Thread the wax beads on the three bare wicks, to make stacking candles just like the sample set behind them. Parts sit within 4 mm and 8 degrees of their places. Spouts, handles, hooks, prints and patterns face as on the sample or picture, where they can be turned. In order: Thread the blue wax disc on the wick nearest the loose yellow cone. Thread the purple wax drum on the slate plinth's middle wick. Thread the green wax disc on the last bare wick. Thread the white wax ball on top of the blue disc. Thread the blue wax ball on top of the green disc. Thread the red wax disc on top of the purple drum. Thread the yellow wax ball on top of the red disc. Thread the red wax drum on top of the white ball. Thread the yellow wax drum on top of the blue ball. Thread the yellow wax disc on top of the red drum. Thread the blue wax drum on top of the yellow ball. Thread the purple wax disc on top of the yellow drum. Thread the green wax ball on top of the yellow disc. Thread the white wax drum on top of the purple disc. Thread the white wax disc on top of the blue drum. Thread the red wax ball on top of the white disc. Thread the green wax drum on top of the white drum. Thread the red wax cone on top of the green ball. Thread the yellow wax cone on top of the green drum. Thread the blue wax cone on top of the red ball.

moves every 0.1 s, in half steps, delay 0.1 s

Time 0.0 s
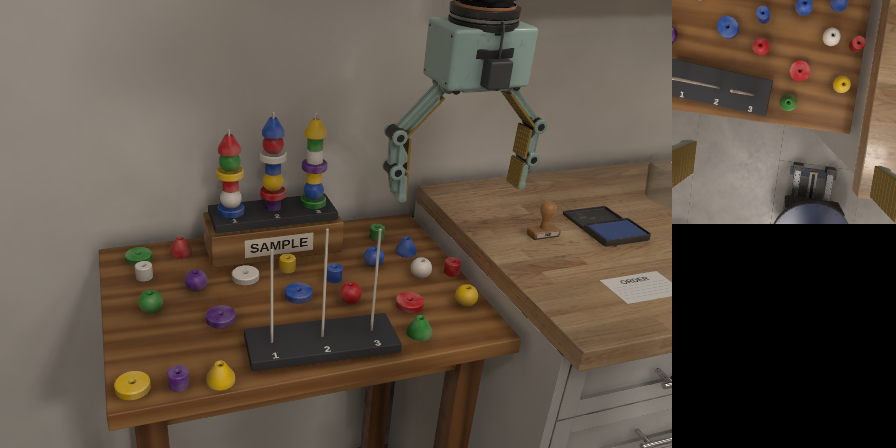C528 R551605470500600500595500532176e606442401

hold
B504500500
B515500500
B530500500
B544500500
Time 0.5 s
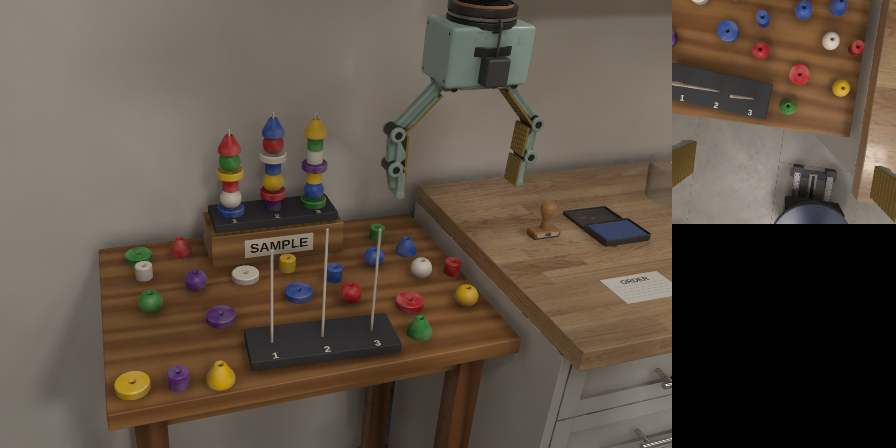C528 R549604475500600501595500532176e605442406

B553500500
B556500500
B554500500
B547500500
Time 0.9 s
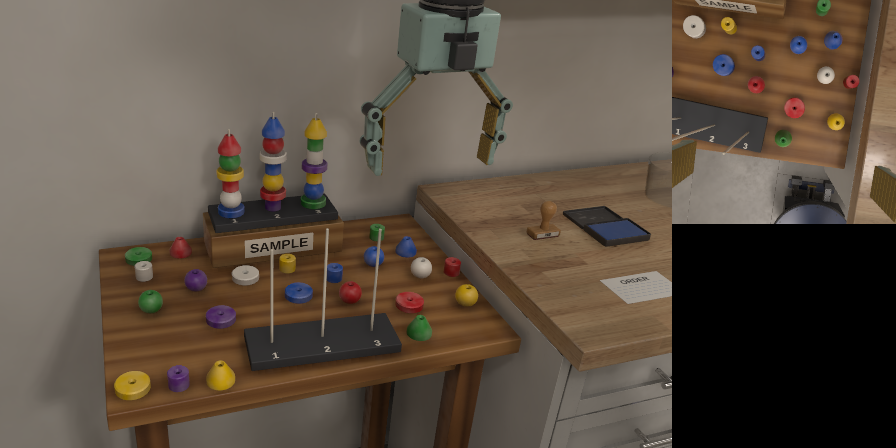C528 R542605497500600500595500531176e597442428

B537500500
B522500500
B508500500
hold
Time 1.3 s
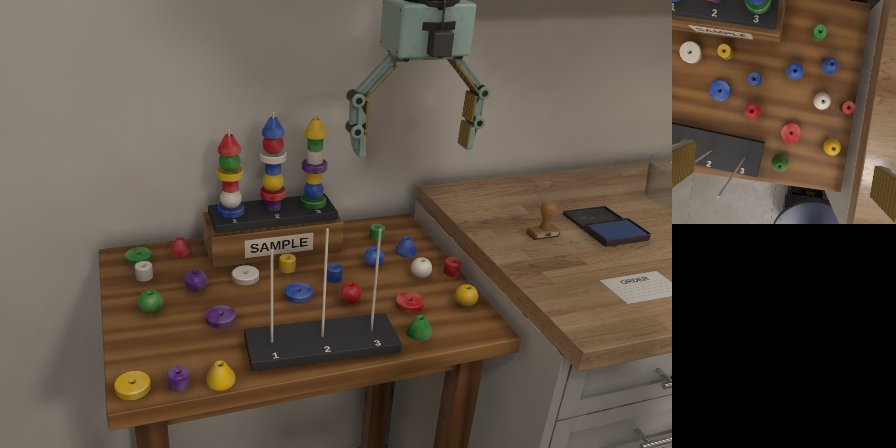C528 R538605508500600499595500531176e594442439

hold
hold
hold
hold
R480522500500500500460
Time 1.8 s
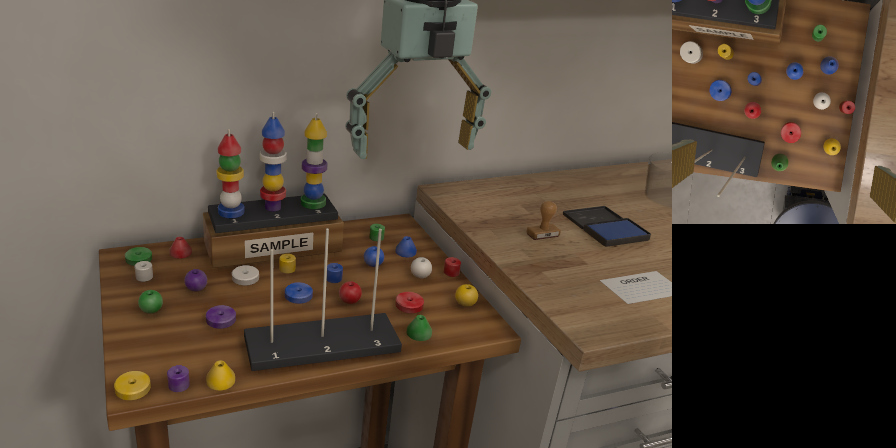C528 R538605507500600500595500531176e594442438

R459548502500500500460
R436574506500502500460
R428582504
R425586505502502501460
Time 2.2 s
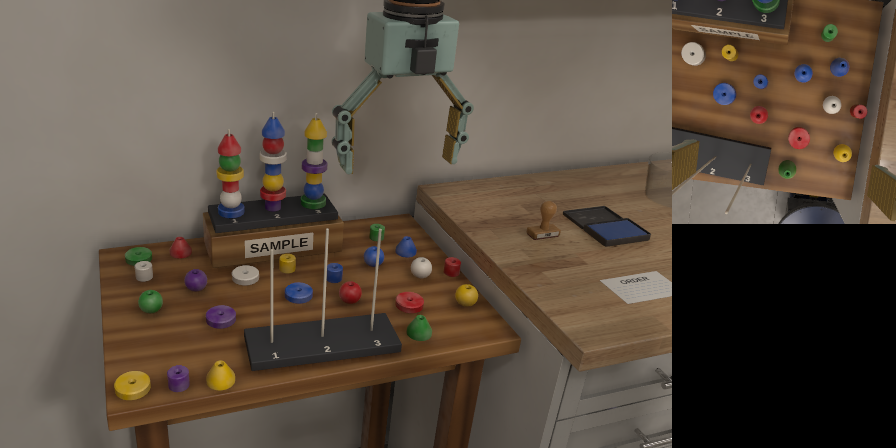C528 R529615508501600499595499531159e583452444

R425588505503504502460
R426588506502504504460
R428590504502504504460
R428592504502504504460
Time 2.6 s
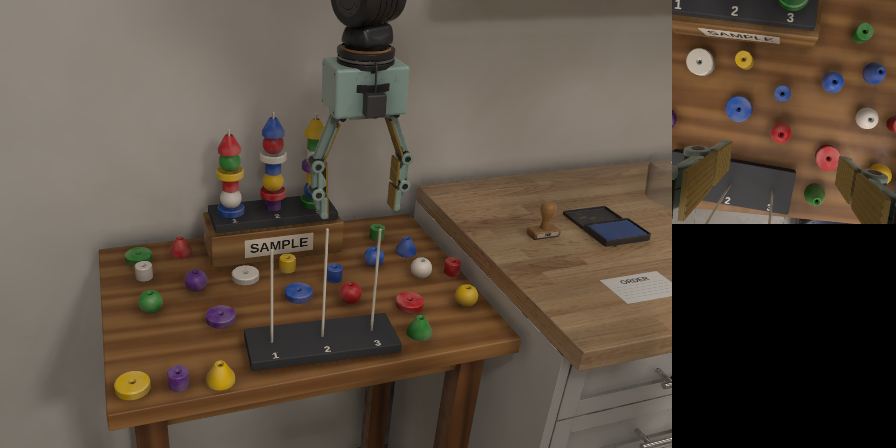C528 R514634509502600499596499528101e568468450

R429594506502504504470
R434596506504504505500
R438594507504504505500
R449582505
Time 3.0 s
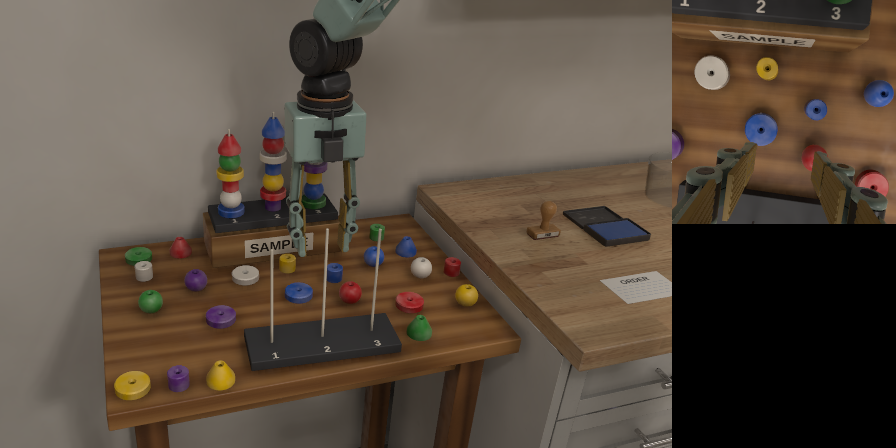C528 R499654510502600499597499525064e555486455

R463562503
R482532502
hold
hold
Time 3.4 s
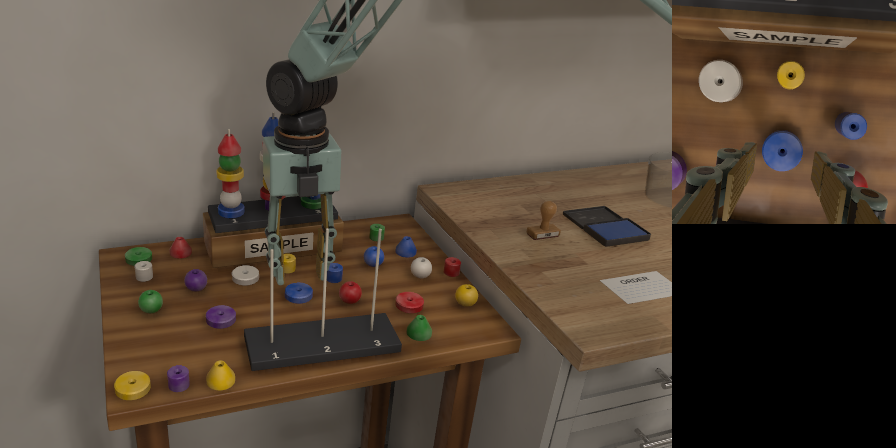C528 R493665510501600500597499525064e551493457

hold
R499528502
R498552503
R498552503
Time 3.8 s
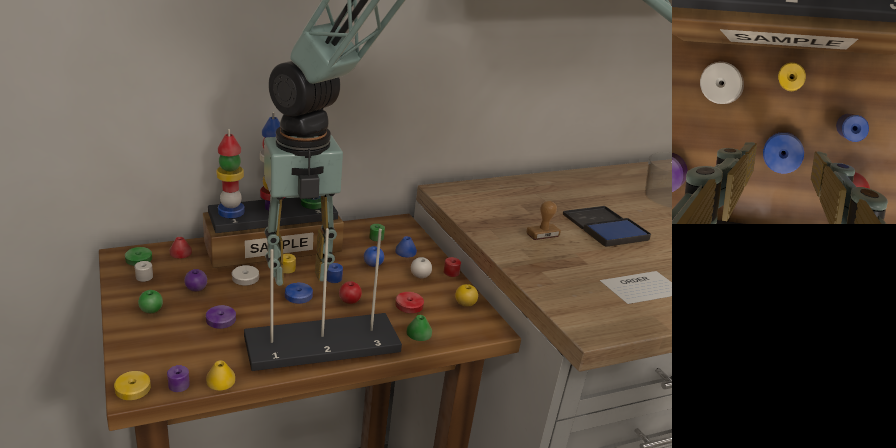C528 R493668510500600500597500525064e550496458

R500526500500500500481
R500506500
R500504500
hold
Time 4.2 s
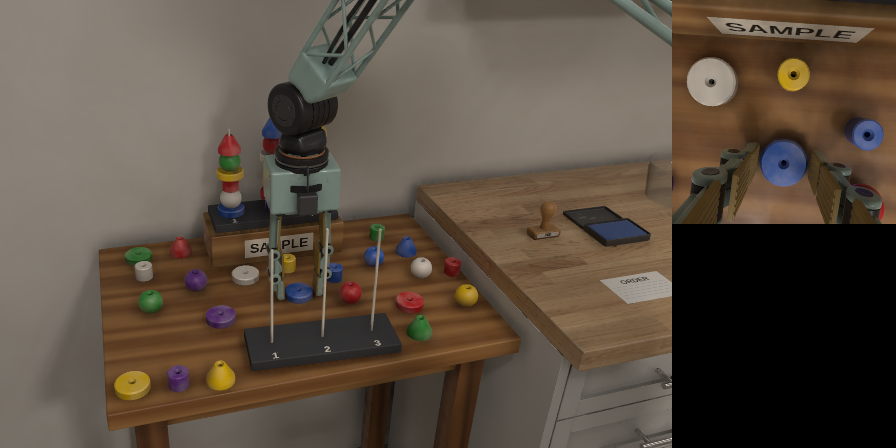C528 R492673511500600500597500525052e549499459

hold
R500504500500500500492
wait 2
R500474497
R500442493
R497406483
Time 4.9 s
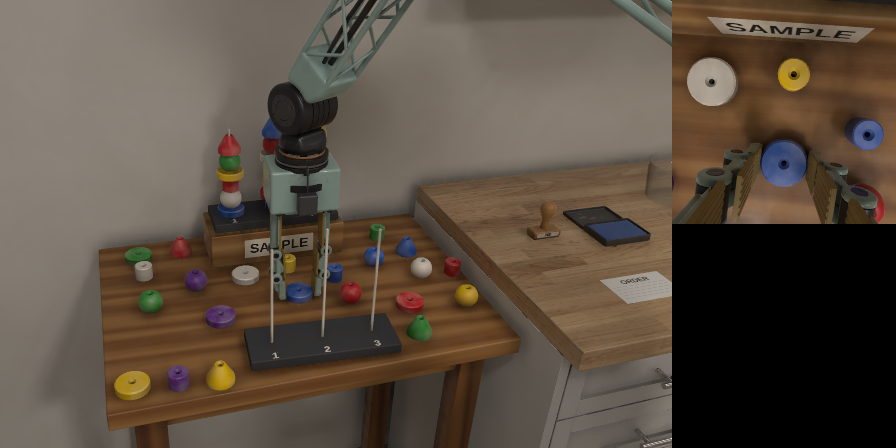C528 R492670510500600500597500525052e550494457

R495394476
R492392467
R490392459
R488398449
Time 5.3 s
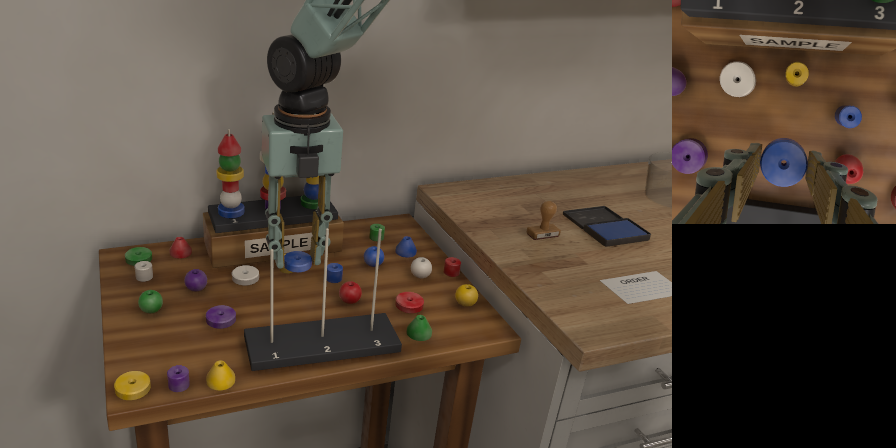C528 R491648505499600501597501524052e555478448

R486402441
R483410431
R481422420
R477440409
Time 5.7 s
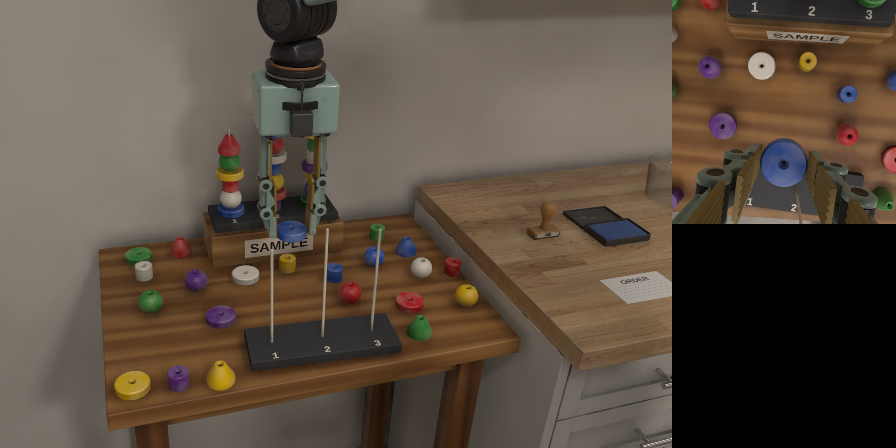C528 R489628492499600501597501524052e559464435

R476460404
R479484413
R485498432
R491504461
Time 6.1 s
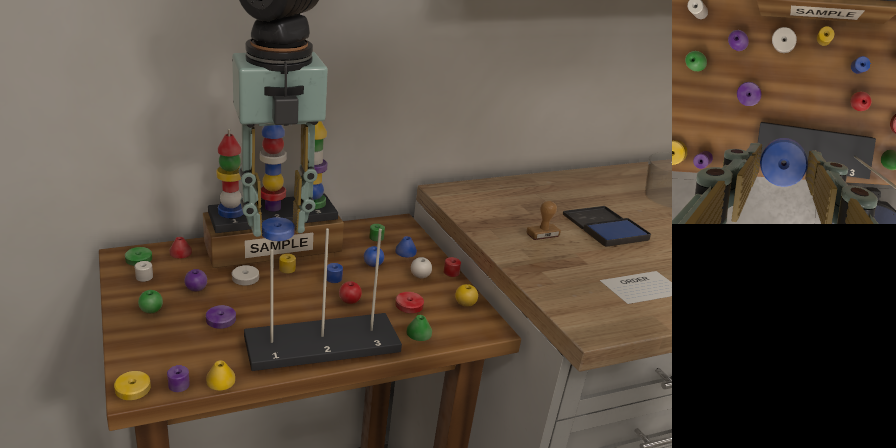C528 R484621473500600501597500524052e558458423

hold
hold
hold
hold
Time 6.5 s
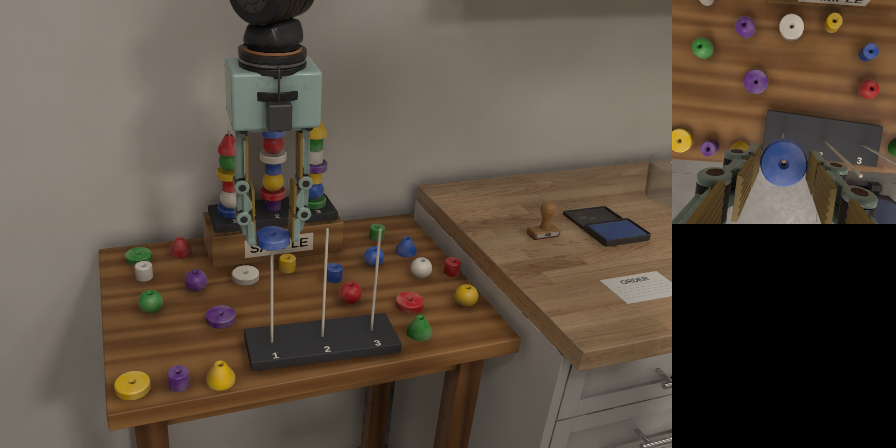C528 R484621470500600500597500525052e558458423

hold
R500502497
hold
hold
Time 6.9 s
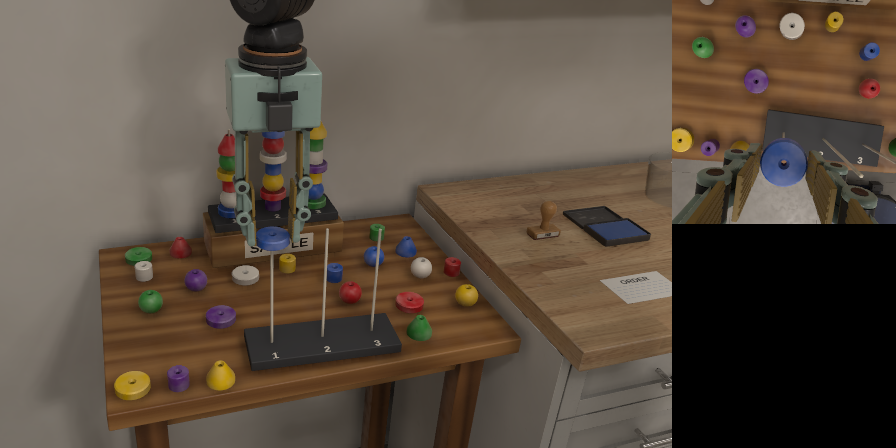C528 R484622470500600500597500525052e557458423

hold
R500506500
R500514500
R500522500
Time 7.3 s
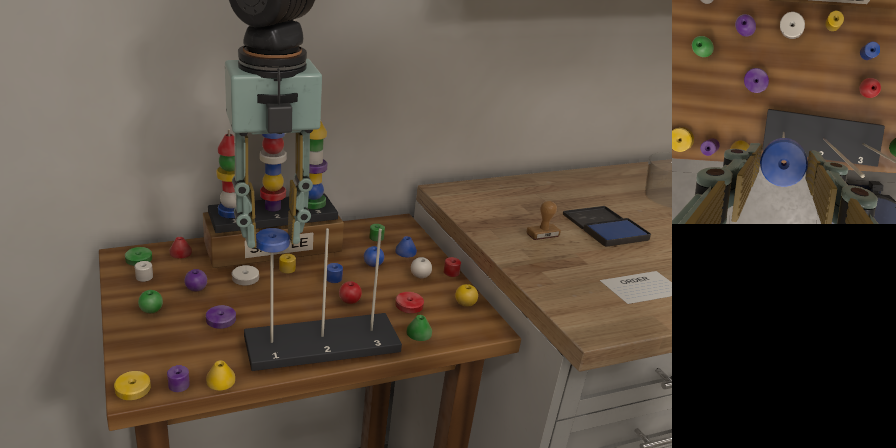C528 R484623470500600500597500525052e557459424

R500526500
R500538500
R500554500
R500574500
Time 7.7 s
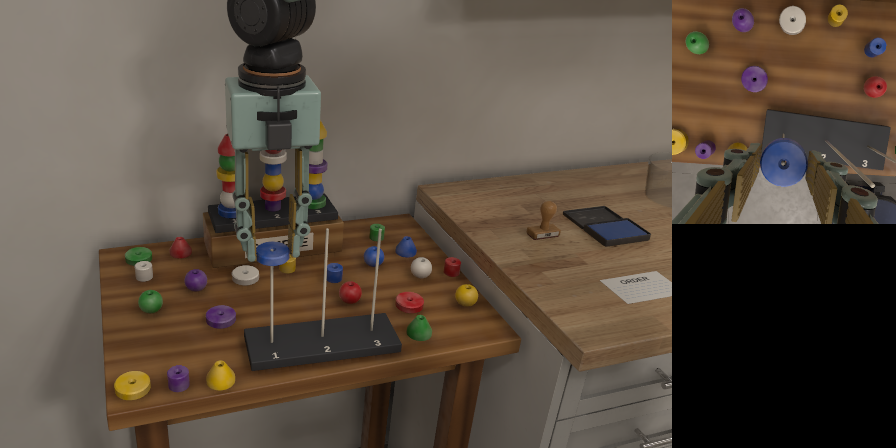C528 R484631470500600500597500525052e553463426

R500584500
R500586500
R500586500
R500588500
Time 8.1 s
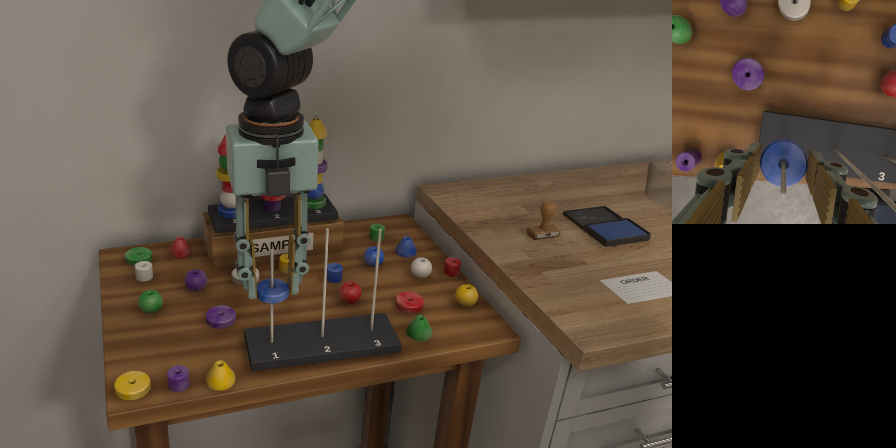C528 R484649470501600499597499525052e546474430

R500586500
R500574500
R500558500
R500536500
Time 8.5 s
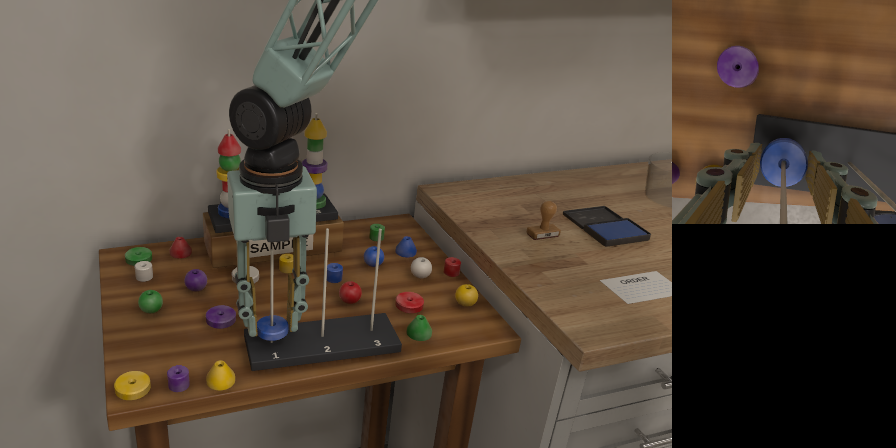C528 R484665470501600499597500525052e540484434

R500520500502500501510
R500506500
hold
hold
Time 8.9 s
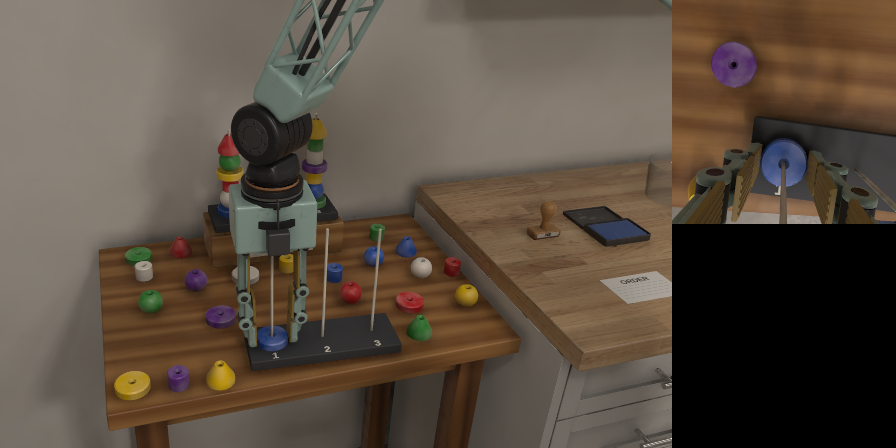C528 R483668470500600500597500525062e539486435

hold
hold
R504480478
R506460455498498499482
R501442437497490498500
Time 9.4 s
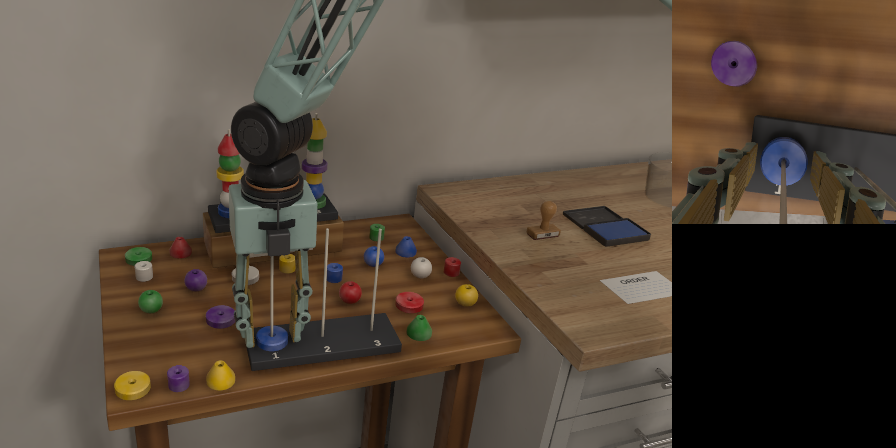C528 R484666467500600500597500525062e540482431

R491442434494480495500
R475450440489470492500
R462460450487466488500
R447476464487464488500
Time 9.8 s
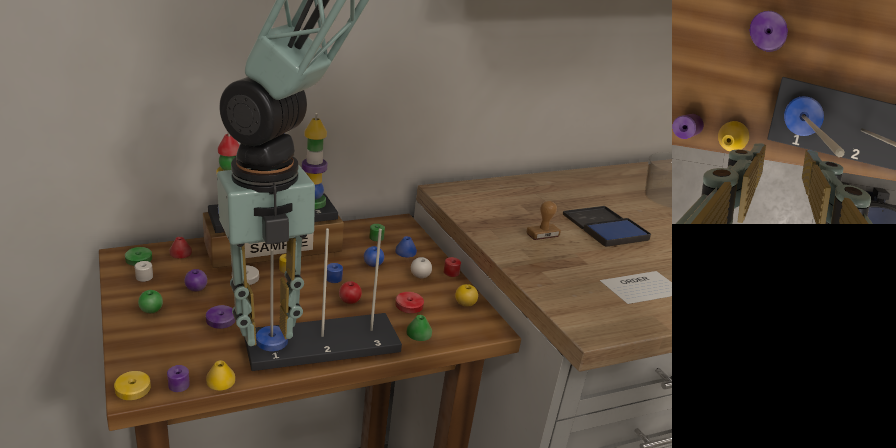C528 R481654454504600496592498540044e540476423

R438486470485464489500
R432496481484464491500
R428504487484464491500
R430514494486464492500
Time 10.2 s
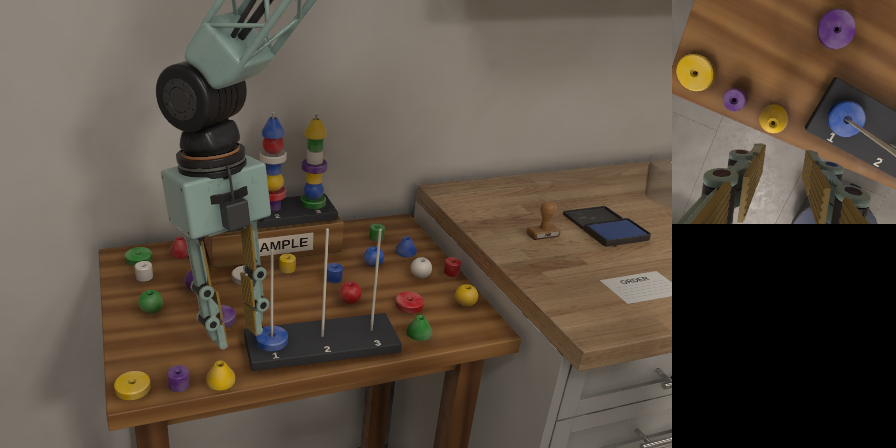C528 R468651448514598489578496563044e531487421

R432524498487464493500
R437538502487464493500
R443550503487468493500
R454558506492476497500
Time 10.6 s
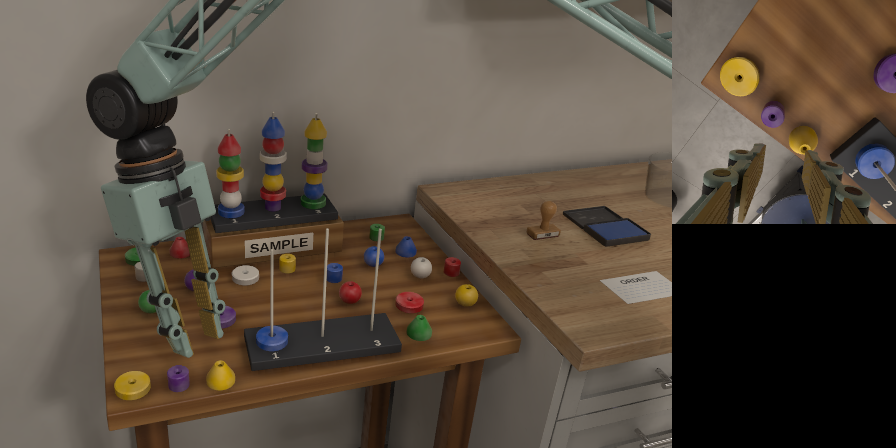C528 R454656448524596485559498581044e519508422

R465556507496486499500
R482534504
hold
hold
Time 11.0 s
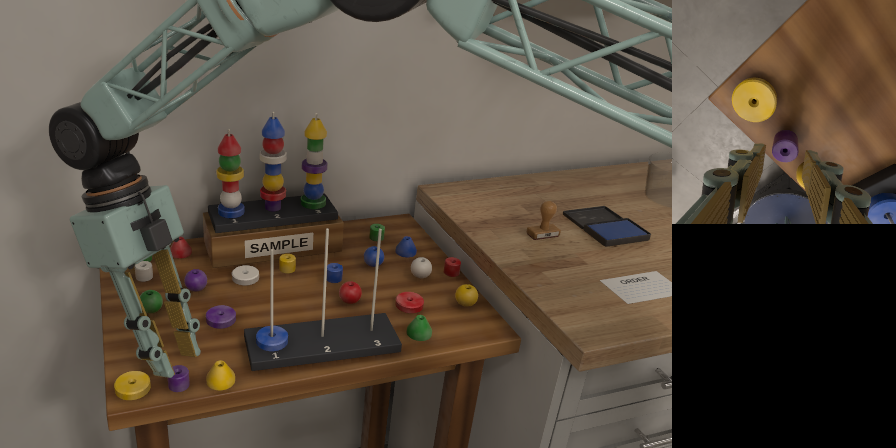C528 R448665448528595484551500586044e515520423

hold
hold
hold
hold
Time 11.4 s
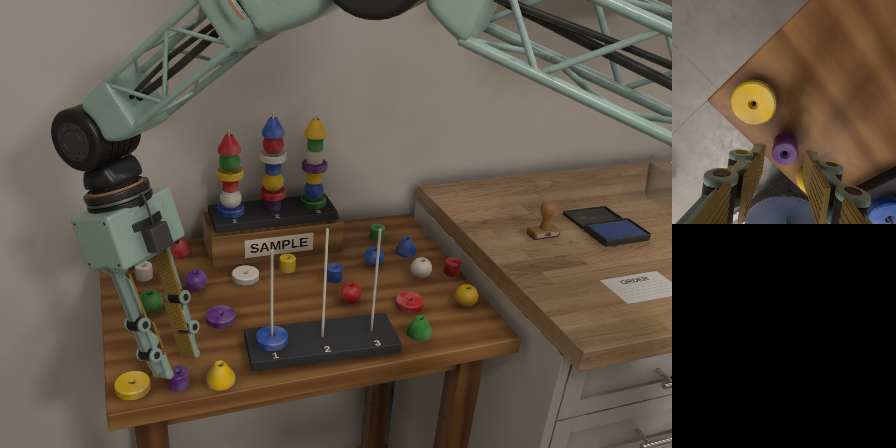C528 R448665449527595484551500586044e516519423

R500500503
hold
hold
hold
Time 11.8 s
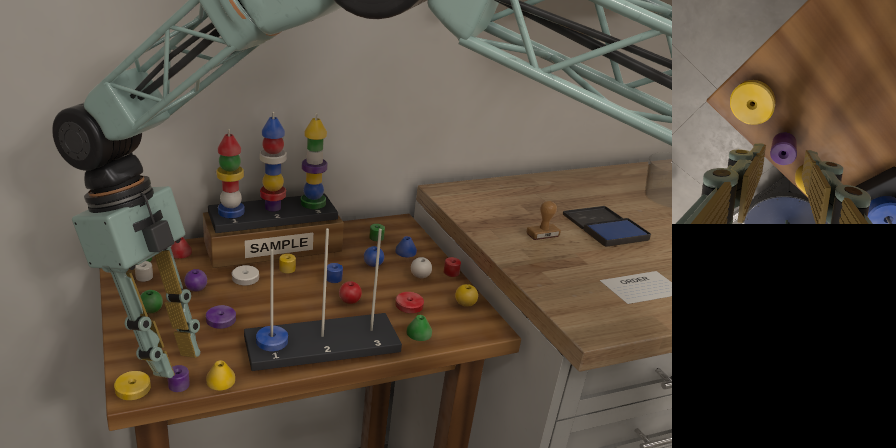C528 R448665449526595484551500586044e516519423

R500524500
R498546499
R498546499
R500522500500500500481
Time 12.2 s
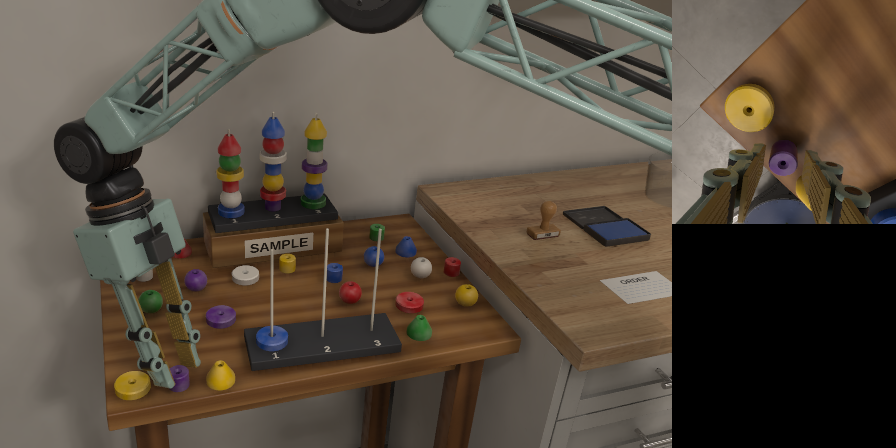C528 R448672449527595484551500586044e514524423

R502506501
hold
R500502500
hold
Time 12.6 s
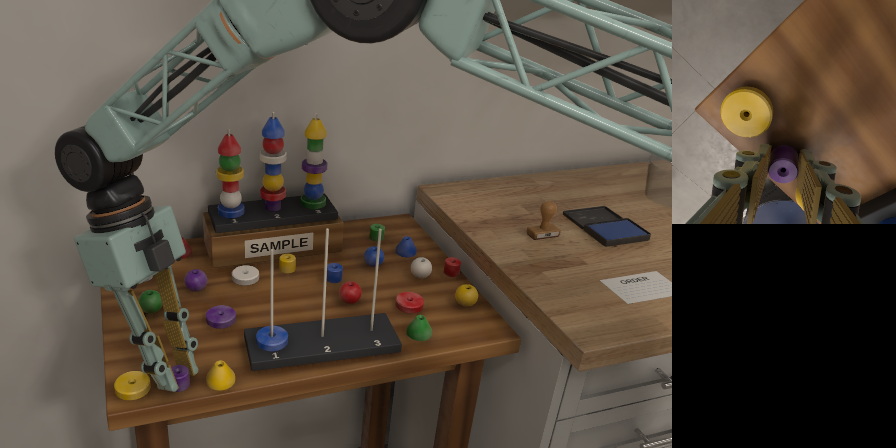C528 R448673449527595484551500586031e514524424

R500502500502500501493
R500502500502500501504
hold
hold
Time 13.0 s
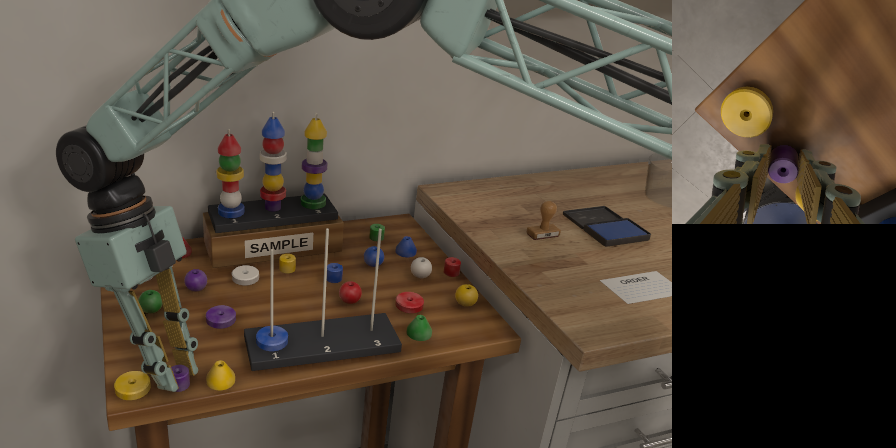C528 R448673449526595484551500586031e514524423

R502474501
R506444502500504500500
R515412506500514500500
R523400512498524499500
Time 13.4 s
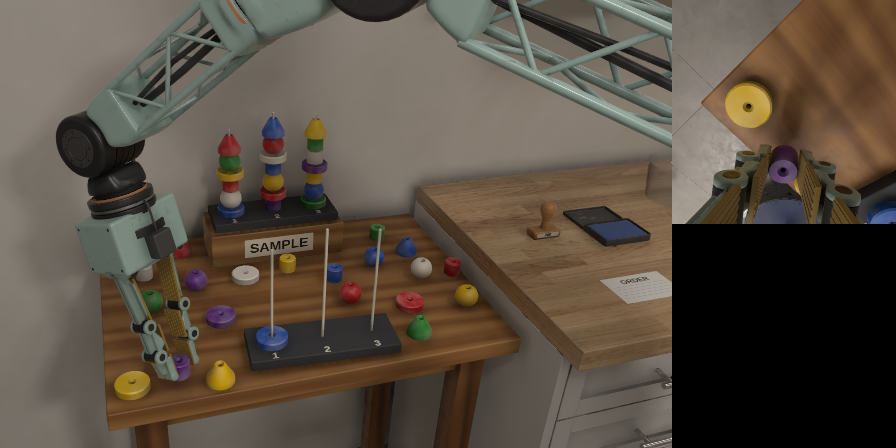C528 R450663449525596484555500584031e517515423

R534396517497528498500
R544398522497530498500
R551404525497530498500
R556408528498530496500
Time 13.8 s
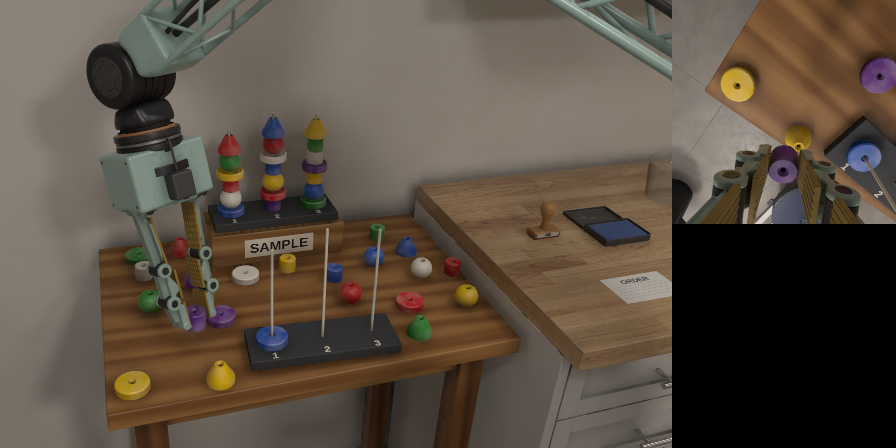C528 R458642454520596479571501570031e529495427

R562412530498530496500
R567418534498532496500
R572424537497532498500
R577434541497530498500
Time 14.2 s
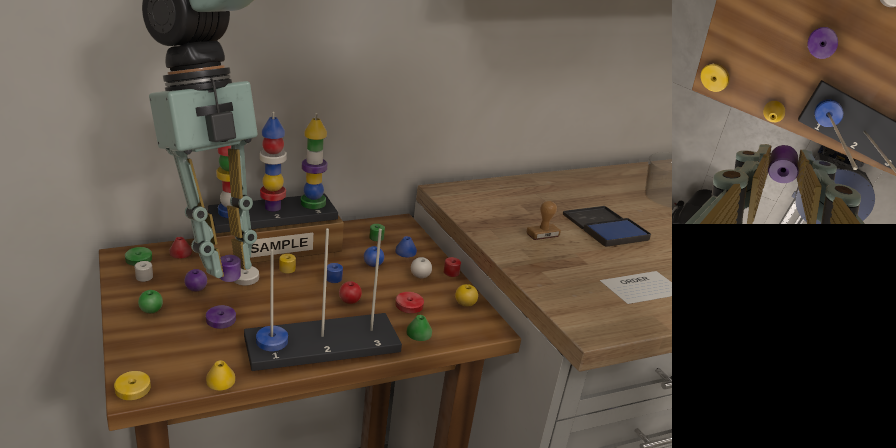C528 R472625461514596474585501552031e543478431

R586446545498530496500
R592456547498530496500
R594470548498528496500
R595482546498524496500
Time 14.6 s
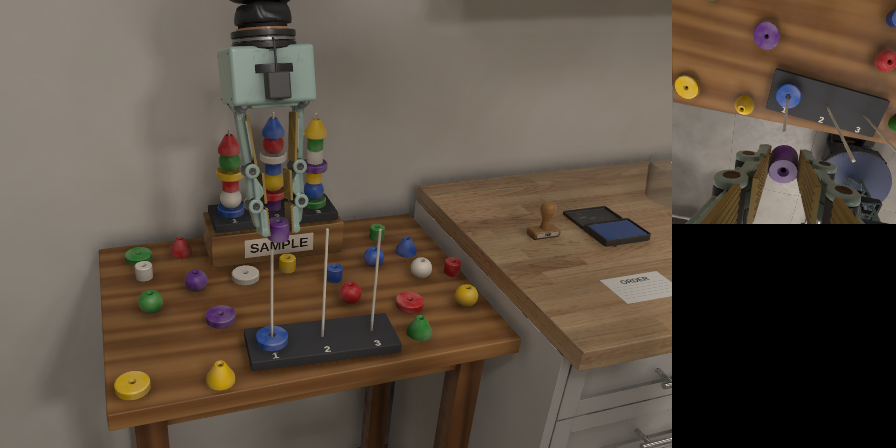C528 R491615470509595471595501532031e559465436

R580494540500516497500
R561498529
R531500515
R509502504
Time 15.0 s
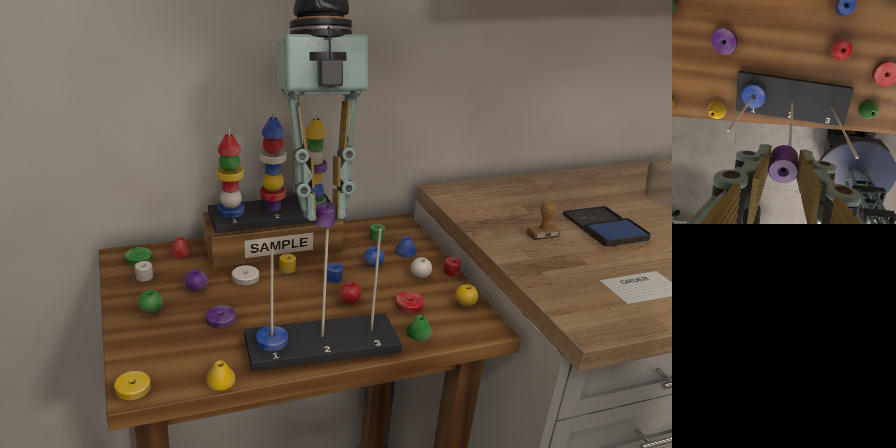C528 R504614477506595469597502525031e567461441

hold
R498502499501500498500
hold
hold
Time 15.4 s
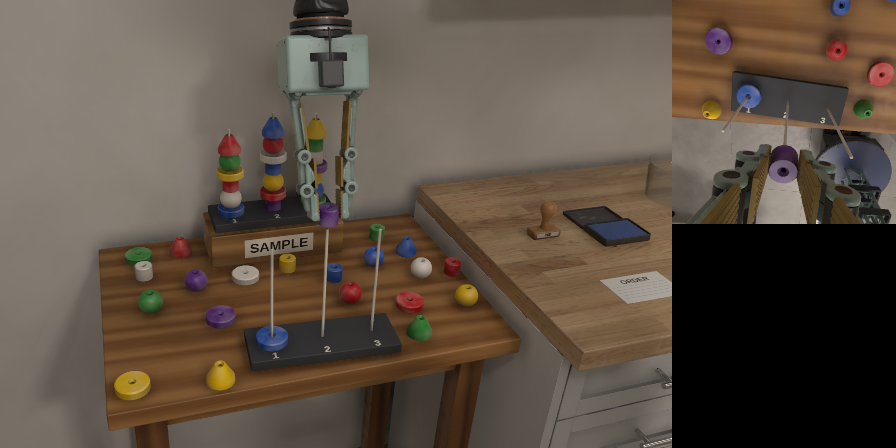C528 R504615477508595470597500525031e567461440

R500506500
R500514500
R499520502
R500526500
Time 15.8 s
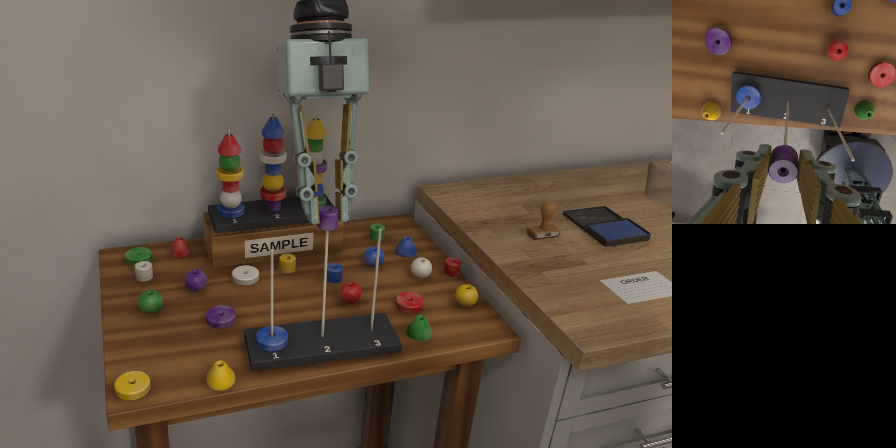C528 R503617477508595470597500525031e566462441

R500540500
R500556500
R500570500
R502578501
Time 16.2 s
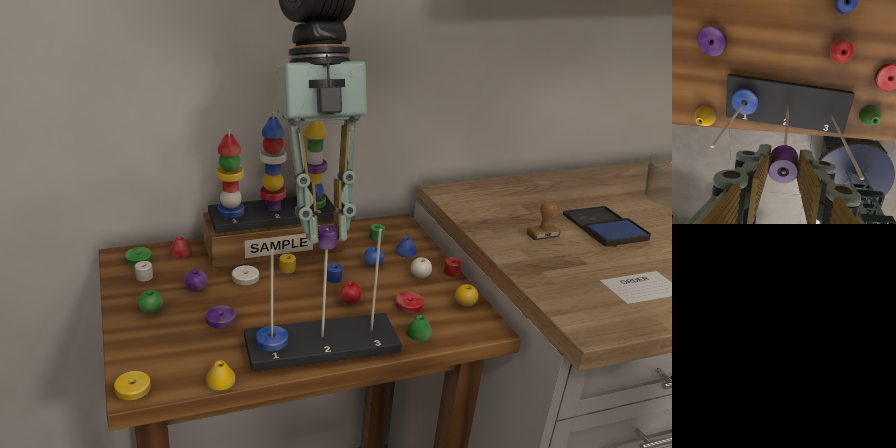C528 R504628477508595470597500525031e562468444

R500582500
R500582500
R500582500
R500580500
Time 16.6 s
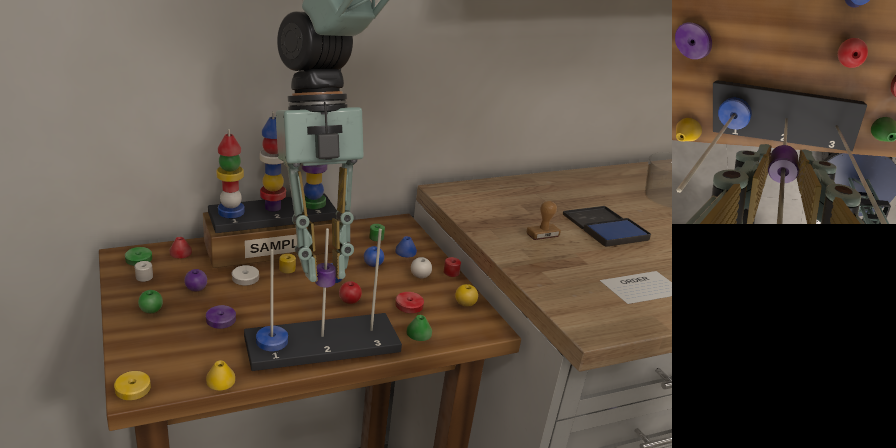C528 R504646477508595469597500525031e556478450

R500582500
R499580502
R500572500
R500558500
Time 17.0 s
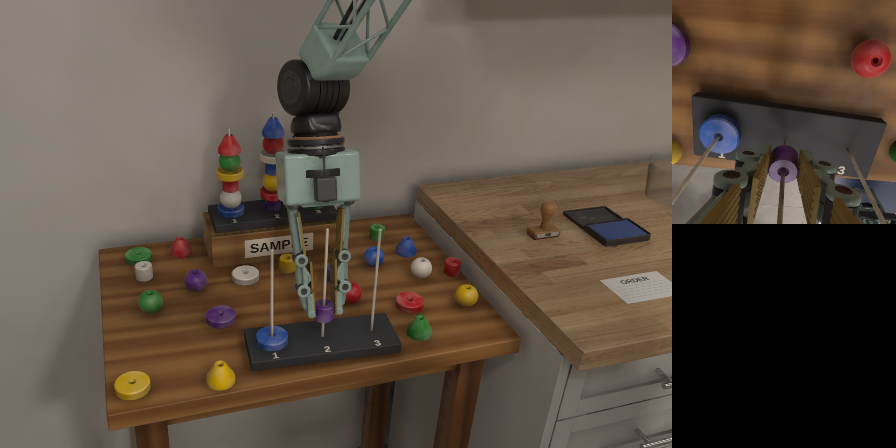C528 R504662477508595469597500525031e551490454

R500538500
R500520500502500501510
R500506500
hold
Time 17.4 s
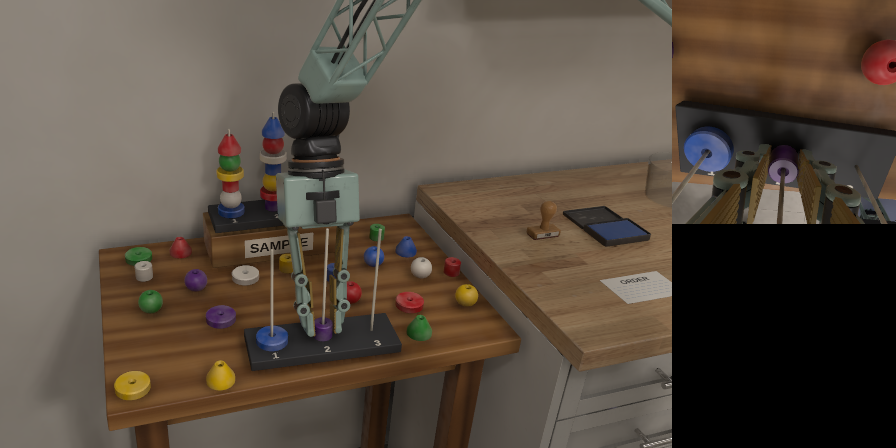C528 R504668477508595470597500525033e550493455

hold
R500500500
hold
hold
R492480521
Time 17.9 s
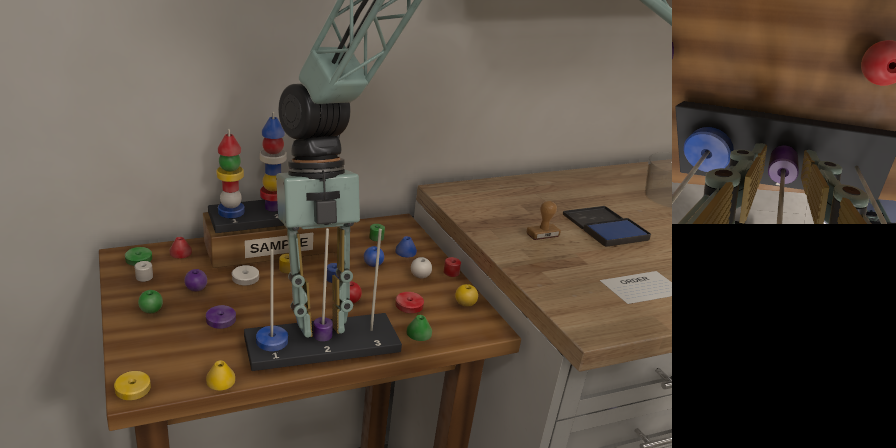C528 R504668477508595470597500525042e550493455

R480462545500500500522
R462448566504498501500
R446450575509496504500
R431452576515492506500
